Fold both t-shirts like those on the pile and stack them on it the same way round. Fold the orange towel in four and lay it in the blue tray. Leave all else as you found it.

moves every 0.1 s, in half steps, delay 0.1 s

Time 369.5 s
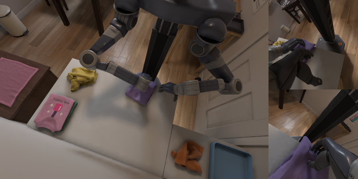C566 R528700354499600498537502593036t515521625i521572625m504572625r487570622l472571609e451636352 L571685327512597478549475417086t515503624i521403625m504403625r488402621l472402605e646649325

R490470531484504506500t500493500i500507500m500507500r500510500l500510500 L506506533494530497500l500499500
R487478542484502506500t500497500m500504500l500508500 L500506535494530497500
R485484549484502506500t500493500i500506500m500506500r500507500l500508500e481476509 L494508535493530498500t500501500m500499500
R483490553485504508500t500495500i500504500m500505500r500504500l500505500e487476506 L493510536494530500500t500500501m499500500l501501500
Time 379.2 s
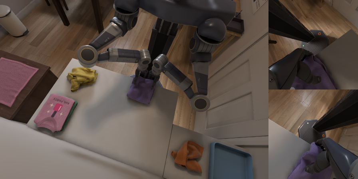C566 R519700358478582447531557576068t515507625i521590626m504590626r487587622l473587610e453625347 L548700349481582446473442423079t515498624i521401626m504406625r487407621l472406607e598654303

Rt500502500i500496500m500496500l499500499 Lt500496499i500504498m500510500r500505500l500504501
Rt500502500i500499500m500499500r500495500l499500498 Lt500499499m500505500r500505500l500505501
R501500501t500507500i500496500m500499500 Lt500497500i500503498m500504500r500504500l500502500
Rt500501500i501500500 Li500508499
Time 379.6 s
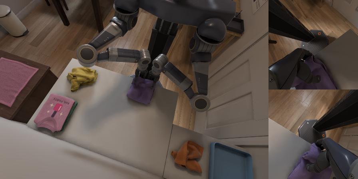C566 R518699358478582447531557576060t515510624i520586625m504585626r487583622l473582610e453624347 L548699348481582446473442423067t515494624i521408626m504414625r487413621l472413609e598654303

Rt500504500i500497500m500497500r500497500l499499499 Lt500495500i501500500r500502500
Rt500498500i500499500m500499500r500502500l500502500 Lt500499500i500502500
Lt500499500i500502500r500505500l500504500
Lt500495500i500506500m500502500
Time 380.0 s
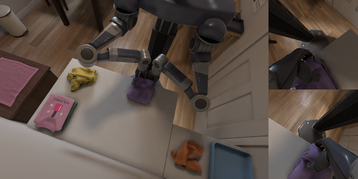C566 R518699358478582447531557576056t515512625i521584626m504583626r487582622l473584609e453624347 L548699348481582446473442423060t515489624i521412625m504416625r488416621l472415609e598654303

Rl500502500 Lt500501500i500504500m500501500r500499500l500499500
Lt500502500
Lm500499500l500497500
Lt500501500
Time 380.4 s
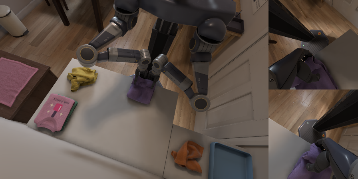C566 R518699358478582447531557576058t515511625i521584626m504584626r487584622l473586609e453624347 L548699348481582446473442423058t515490624i521417625m504417625r488416621l472414609e598654303

hold
Rt500498500i500501500m500501500r500502500l500501500 Lt500502500i500499500m500498500r500498500l500498500
R504504507501500499500t500496500i500503500m500502500r500503500l500500501 L503502506501500499500t500503500i500497500m500497500r500497500l500497500
R506510516506500497500t500498500i500501500m500501500r500502500l500501500 L506508516506500497500t500502500i500498500m500499500r500498500l500499500
R507516523509500498500t500497500i500503500m500503500r500502500l500502500 L510516523509500498500t500502500i500497500m500498500r500498500l500499500
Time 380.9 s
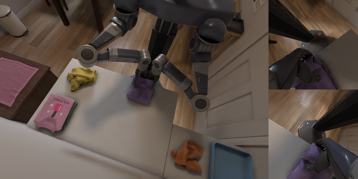C566 R519700359479583449531556577062t515508625i521585626m504585626r487586622l473587609e453626347 L548700350481583447472444422062t515492624i521414625m504414625r487414621l472411609e598655304

R511522527509500498500i500502500m500502500 L511524527509500498500t500502500
R514532530507500496500 L510534532507500496500
R513542529506500497500t500498500i500501500m500501500r500502500l500501500 L507542531506500497500t500502500i500499500m500498500r500498500l500499500
R509540522i500501500 L503538524
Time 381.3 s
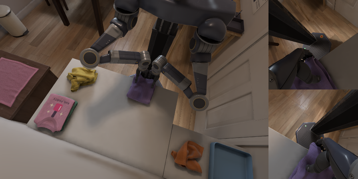C566 R522707365480586453532551580066t515506625i521587626m504587626r487588622l473590609e455632347 L550708356483586452471449419066t515494624i521412625m504413625r487412621l472410609e599658306

R504530513t500498500i500502500m500502500r500502500l500502499 L504530513t500502500i500499500m500498500r500498500l500498499
R504520513497500500500 L505520512499500501500i500499500
R508510517493500501500t500499500i500502500m500502500r500502500l499503499 L508510517494500503500t500501500i500498500m500498500r500498500l500497499
R509506522493500504500l499504499e525512486 L509506522494500503500
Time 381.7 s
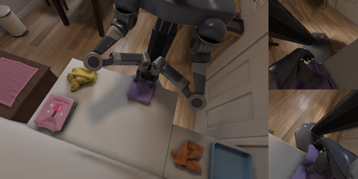C566 R523712368480585451532553579074t515500624i521589626m504589626r487590622l473589609e458636346 L551712359482585450472447420074t515500624i521411625m504411625r487410621l473411609e598660307

R510506523493500504500i500502500m500502500r500502500l499504499 L509506524494500503500i500498500m500498500r500498500l500496498
R512506525493500504500 L509504524491500502500
R509504524491500502500t501503501i500500499m500500499r501500500 L510504523491500502500t501496501m500501500r500501500l500499500
R505498514487500504500t501507501i500498500m500499500r500494500l500496501 L506500516486500505500t501492501i500502500r500506500l499503500
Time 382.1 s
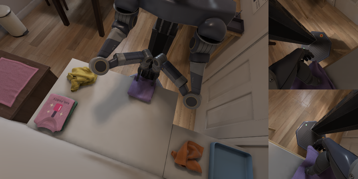C566 R524713373478581446531558575077t515498624i521591625m504591625r487591622l472592608e465641344 L553713363481581445473442423077t515501624i521409626m504409625r487409621l473410609e594663310

R500492503481500509500t500503500i500499500r500499500l500497501 L501492504480500508500t500497500i500501500m500501500r500501500l499502500e474516516
R500492500484500506500t500503500i500498500m500499500r500496500l500497500 L499490499484500506500t500496500i500501500m500501500r500504500l500503500
Ri500501500m500501500r500501500 Lt500499500i500499500m500499500r500497500l500496499
R500498500499500501500t500501500i500501500r500503500l499506498
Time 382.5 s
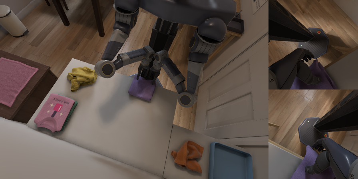C566 R525712372475574438529567569072t515502624i521589625m504590625r487587622l474585610e471643342 L553712363478574437476433430071t515497624i521410625m504410625r487412622l473411609e590665312

Rm500501500l499506498 Ll500497500
Rl499506498
Rl499504499 Ll500499500
hold
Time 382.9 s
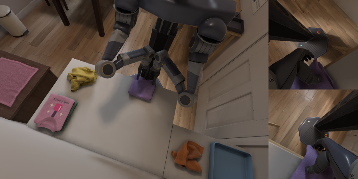C566 R524712372474574438528567569072t515503624i521590625m504591625r487591622l473589609e472643342 L553712363478574437476433430072t515497624i521410626m504409625r487409621l472408608e590665312

hold
hold
Rl500501500
hold
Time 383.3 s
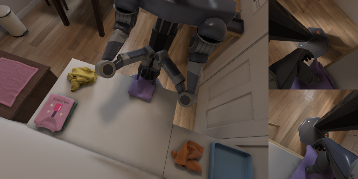C566 R524712372474574438528567569072t515503624i521590625m504591625r487591622l473591608e472643342 L553712363478574437475433430072t515497624i521410626m504409625r487409621l472407608e590665312

hold
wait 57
R497502500490500504500t500493500i500507500m500507500r500507500l500507497 L501502499490500504500t500507500i500493500m500493500r500493500l500495498
R494504497481500506500t500496500i500504500m500504500r500504500l500505498 L500504494481500506500t500504500i500496500m500496500r500496500l500497499
R491502487480500508500t500490500i500511500m500510500r500510499l500508497 L494502484480500508500t500511499i500489499m500490500r500491500l500492496
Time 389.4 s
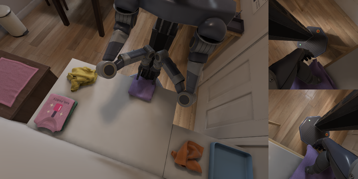C566 R524712372473569433527572564082t515498624i521595625m504595625r487596622l473595607e475644342 L553712362476569432477428435081t515501624i521405626m504405625r487405622l472404607e587666313

R487498474483500508500t500496500i500504500m500504500r500504499l499504498 L489498473481500506500t500504500i500496500m500496500r500496500l500496498
R486494470487500506500t500493499i500506499m500507500r500507500l499507497 L486494467486500505500t500507499i500496500m500493500r500492500l500494497
R490490474491500505500t500500499i500499500m500501500r500501500l499503499 L487490468490500504500t500500501i500501500m500499500r500499500l500498499
R492484483493500504500t500505501i500503499m500498500r500495500l500499500 L491484478494500503500m500501500
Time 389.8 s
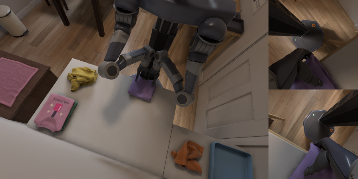C566 R521710365470561427523579556094t515492624i521599626m504602626r487603622l472600605e476642340 L550711355474561425480420443095t515508624i521399625m504398625r487397622l472399604e585663311

R498476491494500503500t500504500i500502499m500497499r500497500l500496502 L495478488494500503500t500493501i500504500m500504500r500504500l500504502
R501474504496500501500t500505500i500495499m500496500r500495500l500499501 L500474500t500495500i500505500m500505500r500505500
R504476510496500501500t500508500i500494499m500492500r500491500l500497502 L502474509496500501500t500493500i500509500m500508500r500508500l500506503
R505478514t500505500i500493499m500489500r500490500l500496502 L505478514t500497500i500501500m500501500
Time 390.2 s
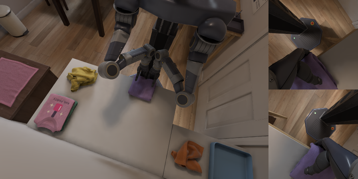C566 R521705365469558425522582554080t515500625i521593626m504596625r487595622l472597606e478641339 L550705354473558423481418445081t515501625i521406625m504404625r487404622l472403606e584663311

R508478517t500507500i500492499m500488500r500493500l500492503 L506478516t500495500i500502500m500502500r500506500l500505502e477504510
R506478516t500503500i500501500m500498500l500493502 L505478514t500499500i500504500m500504500r500503500l500502501e471498504
R504482513t500506500i500499500m500501500r500496500l500494501 L504482510t500491500i500511500m500512500r500505500l500509502e476496503
R504488507t500502500i500497500m500496500l500497500 L501488507t500500499i500501500m500501500r500503500l500504501
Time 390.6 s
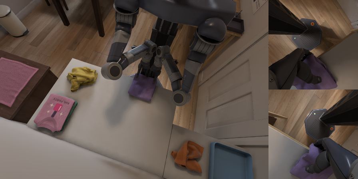C566 R522701368469558424522582553069t515506625i521590626m504589625r487587622l473587609e481643339 L551701357473557423481418446070t515496625i521412625m504411625r487410622l473410609e578664313

Rt500504500i500497500m500495500r500496500l500497500 Lt500492500i500502500m500501500r500504500l500503500
Rt500504500i500496500m500495500 Lt500499500i500503500m500504500r500503500l500502500
Ri500496500 Lt500496500m500505500r500504500
Lt500497500i500504500m500505500r500503500
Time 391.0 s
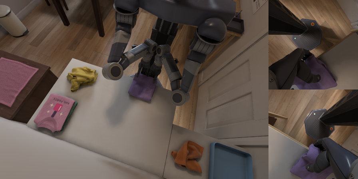C566 R522700368469558424522582553058t515510625i521584626m504583625r487583622l473585609e481643339 L551700357473557423481418446061t515491625i521416626m504415625r487415622l473415609e578664313

Rt500504500i500499500m500498500r500495500l500496500 L501500501t500496500m500501500r500505500l500504500
Rt500511499i500496500m500496500 Lt500489499i500506499m500503499r500505500l500505500
Rt500499500i500499500m500499500r500501500l500502500 Lt500500499i500501500m500501500r500501500l500501500
Rt500496500m500501500 Lt500503500i500499500m500501500r500498500l500497500
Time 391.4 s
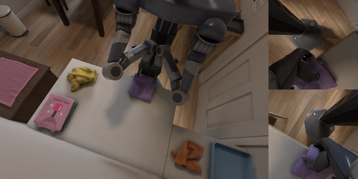C566 R522700368469558424522582553049t515517624i521581626m504580625r487580622l473582609e481643339 L551700357473557423481418446050t515484624i521420625m504418625r487420622l473419609e578664313

hold
hold
hold
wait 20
R500500503t500502500i500499500r500494500l500494500 L501500504t500499500r500505500l500505500e493494498
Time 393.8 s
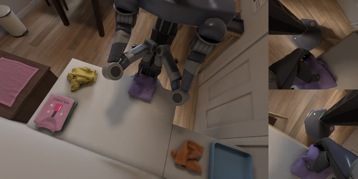C566 R522700368469558424522582553056t515511624i521582626m504582625r487583622l473585609e481643339 L551700357473557423481418446056t515489624i521418625m504418625r487418622l473415609e578664313

R501502504t500506500i500497500m500498500l500493500 L501502507t500494500i500503500m500501500r500506500l500506500e485490498
R503504506t500504500m500497500r500497500l500498500 L501504507t500496500m500503500r500503500l500502500e483490496
R504506507t500505500i500495500m500495500r500495500l500495500 L503506506t500495500i500505500m500509500r500505500l500504500e485490495
R503506506t500504500i500495500m500495500r500495500 L503506506t500496500i500505500m500505500r500505500l500504500e485488495
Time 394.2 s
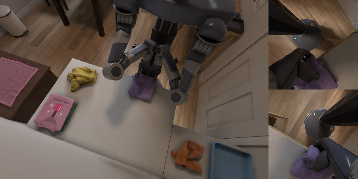C566 R523701369469558424522582553048t515516624i521578626m504579625r487577622l473579609e482644339 L551701358473557423481418446048t515485625i521421625m504422625r487423622l473421609e574662313

R503506506t500508500i500494500m500491500r500495500 L503506506t500492500i500508500m500507500r500505500l500504500e486488497
R503506506t500504500i500494500m500495500r500495500l500495500 L503506506t500496500i500505500m500505500r500505500l500504500e486488497
R503506506t500507500i500494500m500495500r500495500 L501506504t500493500i500505500m500505500r500505500l500504500e486488497
R501506507t500504500i500494500m500495500r500495500l500495500 L500506506t500496500i500505500m500505500r500505500l500504500e485488498
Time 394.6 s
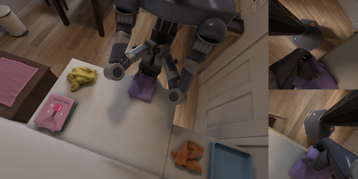C566 R523703370469557424522582553033t515523625i521571626m504572625r487570622l473572609e483645340 L551703359473557423481418446034t515478625i521429625m504429625r487430622l472427609e571660312

R501506507t500507500i500494500m500491500r500495500l499495500 L501506507t500492500i500508500m500505500r500505500l500505500e483488499
R503506506i500493500m500494500r500495500l499495500 L503506506t500495500i500505500m500505500r500505500l500505500e485488498
R503506506t499505500i500493500m500494500r500495500l500495500 L503506506t500495500i500505500m500505500r500505500l500508500e485488498
R503504506t499505500i500493500m500494500r500494500l500495500 L503504506t500495500i500505500m500505500r500506500l500505500e485488498
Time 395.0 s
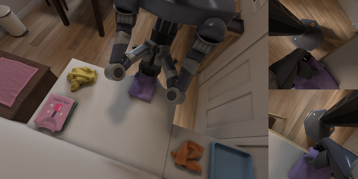C566 R523704371469558424522582553020t515529625i521563626m504564626r487564622l472566609e484646340 L551704360473557423481418446020t515471625i521436625m504435625r487437622l472433609e567657312

R501504504t500505500m500494500r500495500l500495500 L501504504t500495500i500505500m500505500r500505500l500506500e486490499
Rt500506499l500496500 Lt500494500i500505500m500505500e492494500
R501500501t501509497i500494498m500497498r500492500l500492500 Lt500493498i500504499m500502499r500505500l500506500
Rt501515496i500490497m500495498l500492500 Lt501486496i500508498m500504499r500505500l500506500
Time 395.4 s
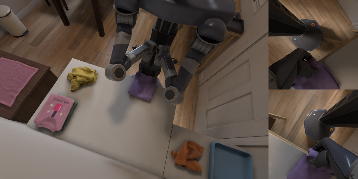C566 R523705371469558424522582553011t515532625i521558626m504559626r487557622l472559609e485647340 L552705360473557423481418446010t516466625i521441626m504441625r487442622l472440610e565656312

Rt501517495i500489497m500495498 Lt501482494i499510497m500505498r500505500l500505500
Rt502517494i499490497m500495498
Rt502518494m500494498r500498499 Lt501484494m500504498
Ri499490496l500499500 Li500510496m500505498r500502499l500501500
Rr501498499
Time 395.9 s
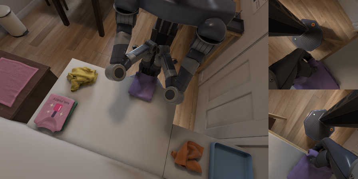C566 R523705371469558424522582553008t515534624i521556626m504558626r487553622l472553609e485647340 L552705360473557423481418446005t516462624i521443625m504442625r487447622l472445610e565656312

Rt502518494i500489496r501497500l500499500
hold
Rm501494498
Li499509497
R501496501 L501496501
R500482500504500499500l500499500 L501480501504500499500e492478488
R499466499510500496500 L500464500510500496500e488458478
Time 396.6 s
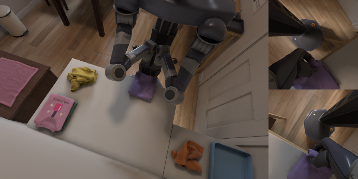C566 R523703371469559425522581554008t515534624i522556626m504558626r488552623l472552609e484646340 L552703360473559424481419445005t515462624i521442625m504442625r487447622l472445610e565654311

R499458499513500494500 L497458497513500496500e496450471
R497456497513500494500m500494497 L497458494514500495500e504448469
R497458494513500494500 L499458493513500494500e506442465
R498458491514500495500 L498458491513500494500e513442467
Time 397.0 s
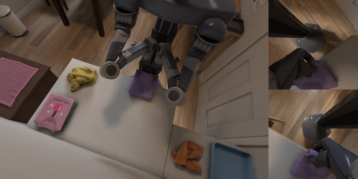C566 R523694370472567432526574562008t515534624i522556626m504558626r488552623l472552609e475641340 L551694359475567430478426437005t516462624i521442626m504442625r487447622l472445610e564643305

R495458488514500495500 L496458490514500495500e531454469
R495462488512500495500 L495462488513500496500e542470469
R496478493507500496500 L496476493509500498500
R499492499
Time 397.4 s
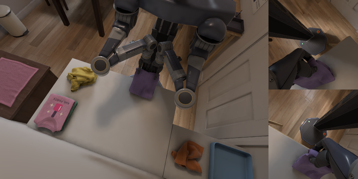C566 R522687368475574438528567569007t515534624i522556626m504558626r488552623l472552609e466637342 L550687357477574437475433430005t516462624i521442626m504442625r487447622l472445610e571636299

hold
L501500501
hold
hold
hold
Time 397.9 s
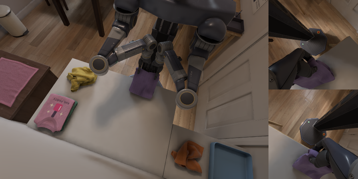C566 R522687368475574438528567569007t515534624i522556626m504558626r488552623l472552609e466637342 L550687357477574437475433430005t516462624i521442626m504442625r487447622l472445610e571636299

hold
R498476491504502499500 L496476490504498499500
R492450480510502496500e461470514 L491450478510496496500
R487442474512502495500e448442515 L489442473512496495500e549462477
R487442474512504495500e450440516 L489444473510498496500e546444477
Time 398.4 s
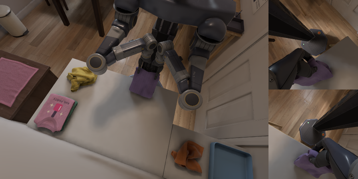C566 R521680365476578442530563572007t515534624i522556626m504558626r488552623l472552609e459630344 L549680354480578441476437426005t516462624i521442626m504442625r487447622l472445610e578631296

R489444473512504495500e455460522 L487444471510498496500e546448479
R487446471512502495500e458460525 L487446468510496496500e549464488
R484448468510502496500e461450525 L487448465510498496500e547456492
R485448465509502498500e471460524 L486450464509500498500e541452492
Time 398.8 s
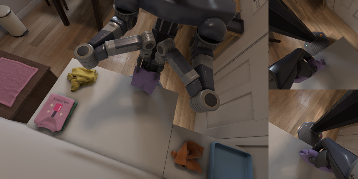C566 R518668359478583450534555576007t515534624i522556626m504558626r488552623l472552609e450620349 L546669347483583447475444421004t516462624i521442626m504442625r487447622l472445610e588620292

R485452462507500496500e471468524 L486450464509500498500e536468497
R483454461507500496500 L485452462507500496500
R482454462507500499500t501518494e478450523 L485454460507500496500i500510496e530456500
R483452464507500499500e479434525 L485454460507498496500e535436500
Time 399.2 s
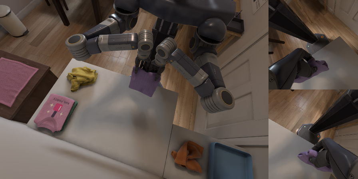C566 R515658350480587455536549579007t515535624i522556626m504558626r488552623l472552609e444612354 L543658339485587453474451417004t516462624i521442626m504442625r487447622l472445610e596613292

R483452464506500497500e486450521 L486452464506498497500e528440504
R485452465507500496500e491460517 L486450467507500499500e520460507
R485450465506500497500e495454515 L485450465e515456508
R486448467504500499500e499464511 L485450465504500499500e510456508
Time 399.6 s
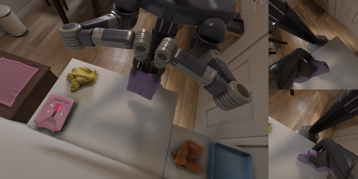C566 R511647342482590460537544582007t515535624i522556626m504558626r487552623l472552609e442601358 L540647331486590458474456414004t516462624i521442625m504442625r487447622l472445610e600601293

R487448468504502499500e503476503 L486448467504500499500e504468507
R487452471504502499500e504472504 L489450470504500499500e498482504
R492470483501500499500e503478506 L494468481
R499490496e501488504
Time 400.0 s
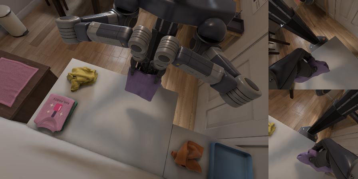C566 R508637335483591463538541583007t515535624i522556626m504558626r487552623l472552609e443595359 L537637323487591461473459413004t516461624i521442625m504442625r487447622l472445610e601596294

Re500500500
R500500503500500500500
hold
hold
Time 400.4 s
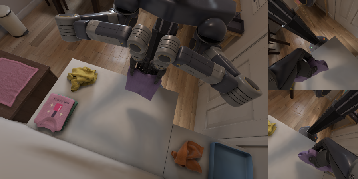C566 R508637335483591463537541583007t515535624i522556626m504558626r487552623l472552609e443595359 L537637323487591461473459413004t516461624i521442625m504442625r487447622l472445610e600596294

hold
hold
hold
hold
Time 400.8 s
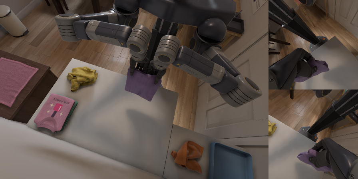C566 R508637335483591463538541583007t515535624i522556626m504558626r487552623l472552609e443595359 L537637323487591461473459413004t516461624i521442625m504442625r487447622l472445610e600596294

hold
hold
hold
hold
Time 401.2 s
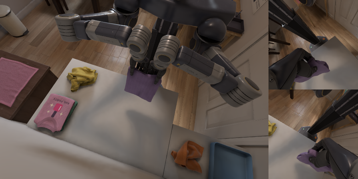C566 R508637335483591463538541583007t515535624i522556626m504558626r487552623l472552609e443595359 L537637323487591461473459413004t516461624i521442625m504442625r487447622l472445610e600596294

hold
hold
hold
hold
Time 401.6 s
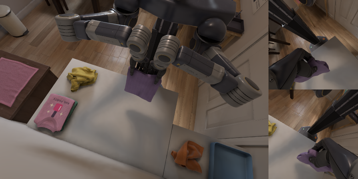C566 R508637335483591463538541583007t515535624i522556626m504558626r487552623l472552609e443595359 L537637323487591461473459413004t516461624i521442625m504442625r487447622l472445610e600596294

hold
hold
hold
hold
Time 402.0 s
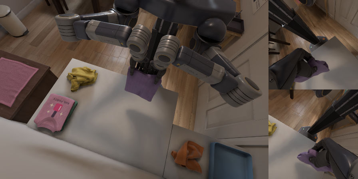C566 R508637335483591463538541583007t515535624i522556626m504558626r487552623l472552609e443595359 L537637323487591461473459413004t516461624i521442625m504442625r487447622l472445610e600596294

hold
hold
hold
B501499499
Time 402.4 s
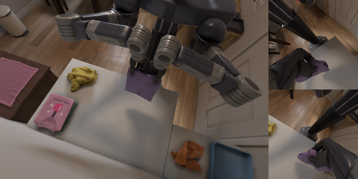C566 R508637335483591463538541583007t515535624i522556626m504558626r487552623l472552609e443595359 L537637323487591461473459413004t516461624i521442625m504442625r487447622l472445610e600596294

B506493495
B514484489
B523475483
B530467477
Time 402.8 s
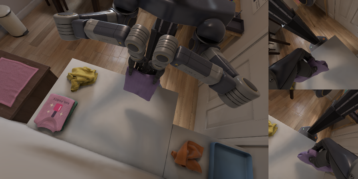C566 R502636334482591463539541582007t515535624i522556626m504558626r487552623l472552609e433595360 L531636322486591461471458414004t516461624i521442625m504442625r487447622l472445610e589596290

B535461472
B539456468
B541453467
B542452467
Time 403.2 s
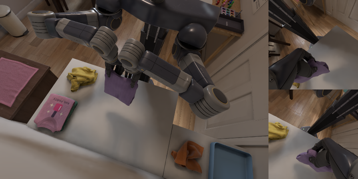C566 R472637331479591465547541579007t515535624i522556626m504558626r487552623l472552609e406595363 L500637316483591463464459416004t516461624i521442625m504442625r487447622l472445610e555596279

B541454467
B538457469
B534462473
L507498505500500500500 B528469477
